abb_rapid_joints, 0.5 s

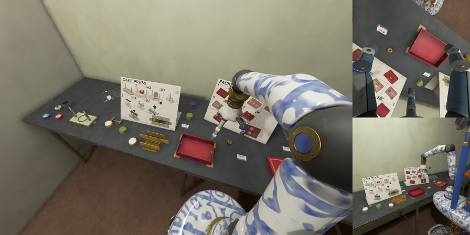R joints -4 10 8 104 -2 65 -77, 457 81 241, 0 0 -100, 0 100 0, 142, tips 0 -82 147, 71 41 147, -71 41 147. Torso joints 508. Base. Camera 16 177 732, 65 21 -73, 31 -95 0
MoveAbsJ [-4.4,10.3,8.1,104.3,-1.7,65.5,-77.0], vmax, fine, tool0;
g_MoveTo 142.1;
Set_thumb [0.0,-81.8,146.7];
Set_index [70.7,40.8,146.7];
Set_middle [-70.7,40.8,146.7];
Set_torso [508.3];
Set_base [0.0,0.0,0.0];

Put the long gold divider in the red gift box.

MoveAbsJ [-4.3,10.3,8.1,104.4,-1.6,65.4,-77.0], vmax, fine, tool0;
Set_base [-2.1,10.0,0.6];
